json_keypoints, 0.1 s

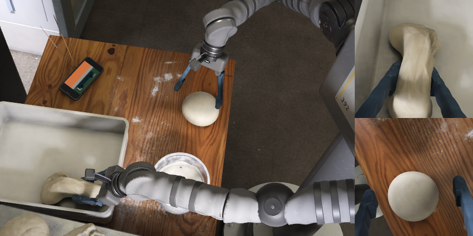R 375 -321 111, 25 26 -93, 72 -69 0, 124. L 781 -141 44, 60 -37 -70, -52 -85 0, 37. Camera 743 411 1328, -20 -47 -86, -95 30 5
{"right": {"points": [345.2, -352.0, 222.5, 323.3, -271.1, 110.5, 427.0, -370.8, 110.6]}, "left": {"points": [708.8, -96.5, 128.4, 766.3, -165.5, 43.8, 796.4, -116.6, 43.8]}}

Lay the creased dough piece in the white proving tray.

{"right": {"points": [345.5, -351.8, 222.7, 323.3, -271.0, 110.6, 427.3, -370.5, 110.7]}, "left": {"points": [708.2, -96.2, 126.5, 765.5, -162.2, 40.0, 793.3, -116.5, 40.0]}}
